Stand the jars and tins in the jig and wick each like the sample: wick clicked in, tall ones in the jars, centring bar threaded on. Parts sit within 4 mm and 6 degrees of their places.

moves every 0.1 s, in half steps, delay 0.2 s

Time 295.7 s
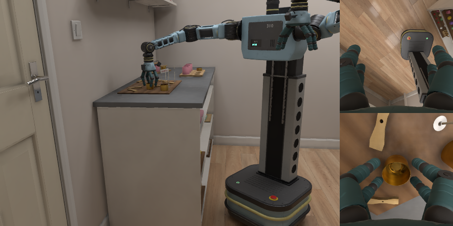C516 R471578698500600500565500424050t519467631i519533631m481533631r481467631e539506728 L628520545500600500435500576112t519566631i519434631m481434631r481566631e701486540

Rt499505500i500495500m500495500r500505500
hold
Rt500505500i500495500m500495500r500505500
Rt500505500i500495500m500494500r500506500
Rt500505500i500495500m500495500r500506500
Rt500505500i500495500m500494500r500506500
Rt500505500i500495500m500494500r500506500
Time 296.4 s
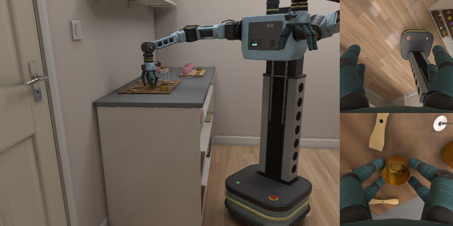C516 R471578698500600500565500424040t519472631i519528631m481529631r481472631e539506728 L628520545500600500435500576112t519566631i519434631m481434631r481566631e701486540

Rt500505500i500499500m500497500r500501500
Rt500503499i500495499m500495498r500506498
Rt500505498i500491497m500490497r500510497
R502494500i500490497
R502486500
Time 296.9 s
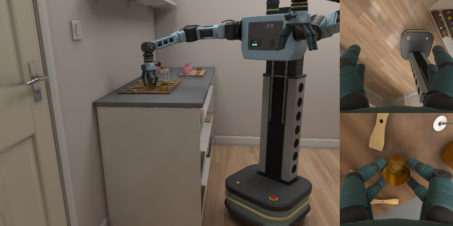C516 R471578698500600500565500424031t519477632i519525631m481524632r481476632e539506728 L628520545500600500435500576112t519566631i519434631m481434631r481566631e701486540

R502468500i500492498
R502448500
R502422502
R504398504
R505392514
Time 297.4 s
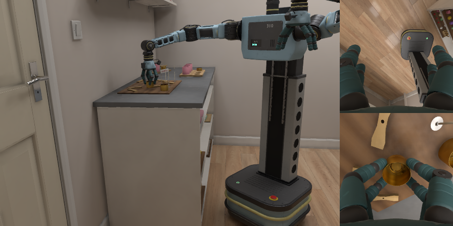C516 R471574698500600500565500424030t519478631i519523631m481523631r481477631e539505729 L628520545500600500435500576112t519566631i519434631m481434631r481566631e701486540

R507402533
R513426557
R518452582
R517474588
R514488575
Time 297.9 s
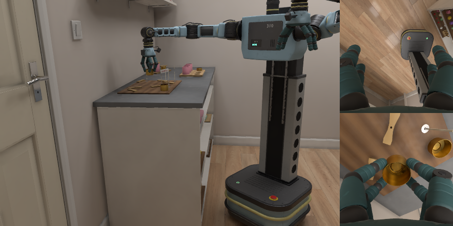C516 R471555702500600500565500424030t519478631i519523631m481523631r481477631e542502733 L628520545500600500435500576112t519566631i519434631m481434631r481566631e701486540

R510496551
hold
hold
hold
hold
